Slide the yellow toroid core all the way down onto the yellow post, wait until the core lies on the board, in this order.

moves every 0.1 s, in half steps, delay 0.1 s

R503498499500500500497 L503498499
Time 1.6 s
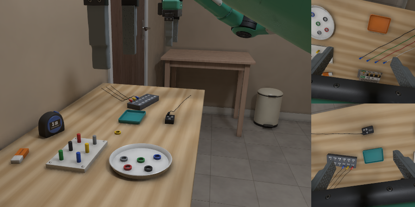C519 R512526477501600500480500402110e585509520 L485517350501600500480500402110e534500281

R491506492499498502500e490490493
R472516477499494504485e485476490
R455528463500490507500e474468481
R442540454502488508487e467478471
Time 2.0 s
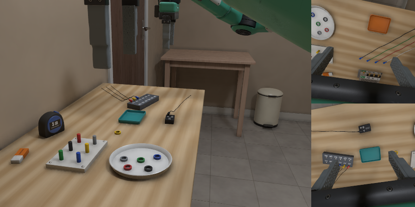C519 R504531472498600500485500401083e582505518 L485517350501600500480500402110e534500281

R435548450501486510500e461496462
R431554449499484512486e454518450
R431556449499484512500e456528447
R433560448499484512486e459528446
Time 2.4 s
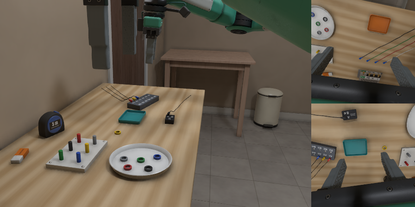C519 R491541462492600499495499400066e574506509 L485517350501600500480500402110e534499281

R438566452501482513500e464530450
R440568453501482513487e468530450
R445576456499484512500e473534451
R449580461499486512494
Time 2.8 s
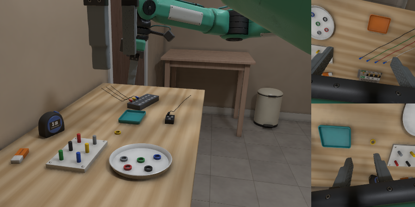C519 R478557452484599498508499400039e567512499 L485517350501600500480500402110e534500281

R459582468501486510500
R469580474499488509500
R478570483500492507500
R489554491499496504500
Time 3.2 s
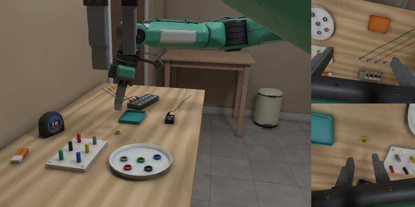C519 R470574447479598497516500401033e565520491 L485517350501600500480500402110e534500281

R498532496
R500512500
hold
hold
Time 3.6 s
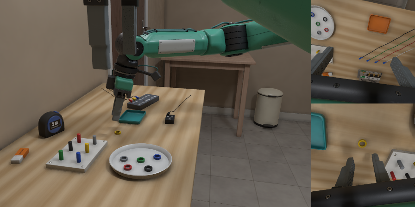C519 R469578446478598496517500401033e565523490 L485517350501600500480500402110e534500281

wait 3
R506496502
hold
hold
R502500501
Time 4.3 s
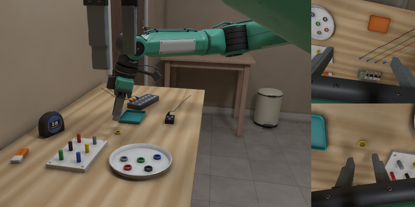C519 R470578446478597496517500401033e565523491 L485517350501600500480500402110e534500281

R501518498
R501536498502498501500
R501546498
R501544498e497516486
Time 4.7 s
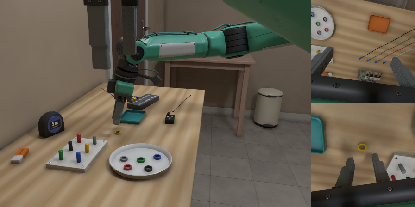C519 R469584446478597497518500402033e565526489 L485517350501600500480500402110e534500281

R503534499
R502518501
R502508501
hold
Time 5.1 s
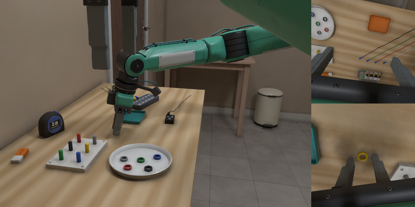C519 R469590446478597497518500402033e565528488 L485517350501600500480500402110e534500281

hold
R503498502500500500479
hold
hold
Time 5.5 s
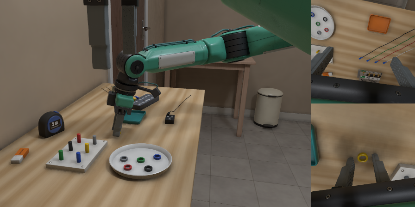C519 R469591446478597497518501402019e565528488 L485517350501600500480500402110e534500281

R503498499
hold
R503498499499500502492
hold
R502498501500500500500
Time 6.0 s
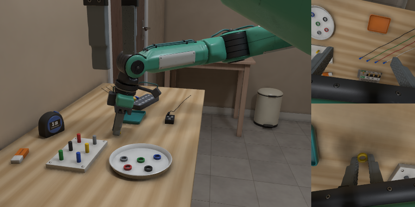C519 R469591446477597496518500402019e566528489 L485517350501600500480500402110e534500281

hold
hold
R501476498
R500452493
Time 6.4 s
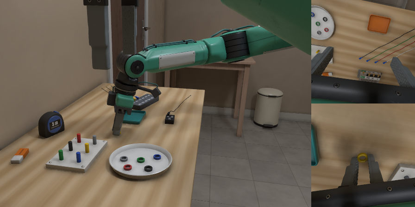C519 R469589446478597496518500402019e565527488 L485517350501600500480500402110e534500281

R494434479
R488432463
R478442442
R471460425
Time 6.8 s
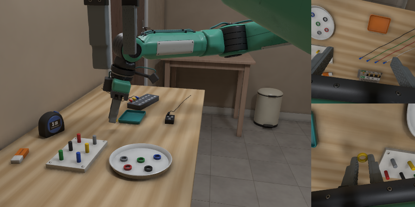C519 R466576438478597496518500402019e561521483 L485517350501600500480500402110e534500281

R467480416e462474410
R466494415500502500500e468478400
R468504421
R474510427
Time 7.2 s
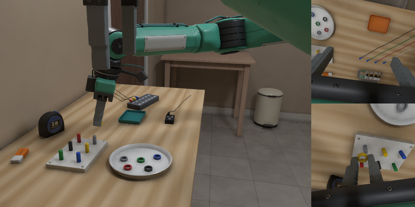C519 R458574420479598496517500401019e554517463 L485517350501600500480500402110e534500281

R480508443
R488504461
R495502482
hold
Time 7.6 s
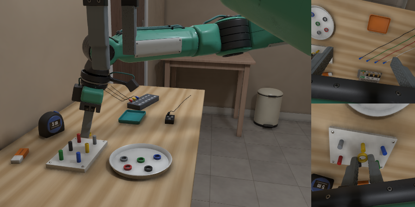C519 R454576410478598497517500401019e552516450 L485517350501600500480500402110e534500281

R503498502
hold
R504498501
R503506502
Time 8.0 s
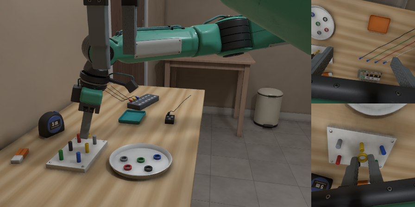C519 R454576410478597496517500401019e552516449 L485517350501600500480500402110e534500281

R503516502
R503522502
R504524501
R504524501
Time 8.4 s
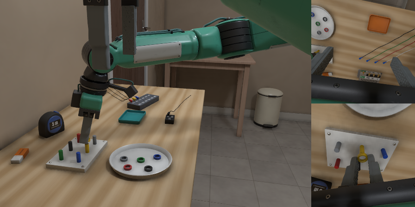C519 R454581410478597496517500401019e553518448 L485517350501600500480500402110e534500281

R504522501
R506520502
R505518503
R505514503
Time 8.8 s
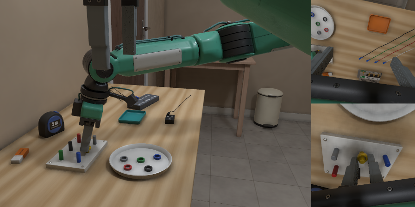C519 R454586410478597496517500401019e553520446 L485517350501600500480500402110e534500281

R504508501
hold
R506498502
hold
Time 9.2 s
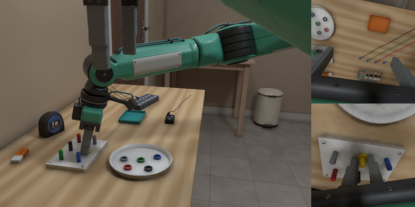C519 R454587410478597496517500401019e553521445 L485517350501600500480500402110e534500281

hold
hold
hold
R505498503
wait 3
R506498502500500500515
hold
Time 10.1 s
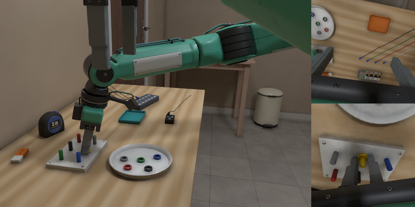C519 R454587410478597496517500401019e553521445 L485517350501600500480500402110e534500281

hold
R506498502
R506486502
R506466502
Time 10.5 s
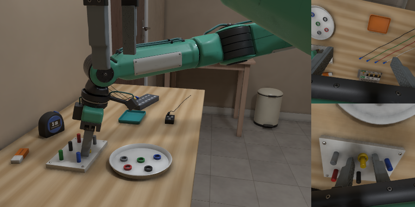C519 R454587411478597496517500401034e553521446 L485517350501600500480500402110e534500281

R509444504
R517428504
R523420506e499466545
R530418506
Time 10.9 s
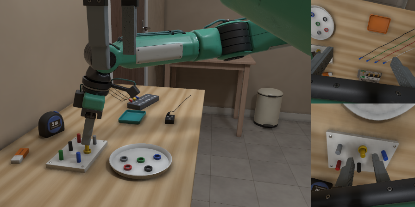C519 R456575411478597496517500401034e553516455 L485517350501600500480500402110e534500281

R534430506
R534446506
R526466505
hold
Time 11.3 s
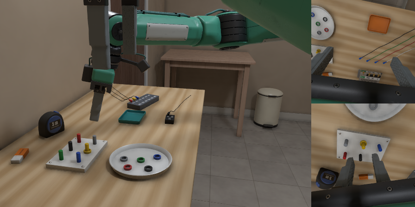C519 R463561412478597497517500401034e553512465 L485517350501600500480500402110e534500281

hold
hold
R504498501
hold
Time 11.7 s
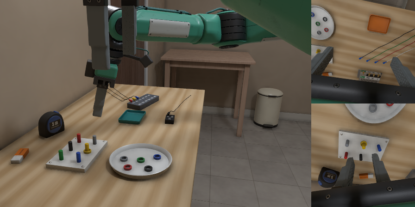C519 R463561412478597497517500401034e553512465 L485517350501600500480500402110e534500281

hold
hold
hold
hold
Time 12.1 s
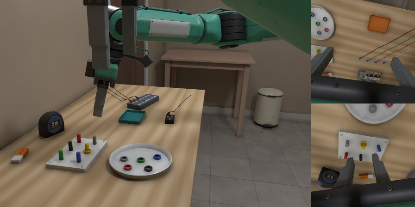C519 R463561412478598496517500401034e553512465 L485517350501600500480500402110e534500281

hold
hold
hold
hold
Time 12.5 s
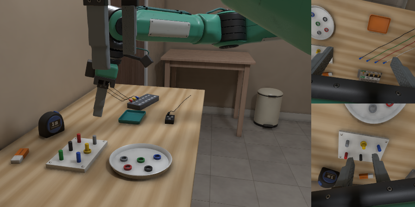C519 R463561412478598496517500401034e553512465 L485517350501600500480500402110e534500281

done
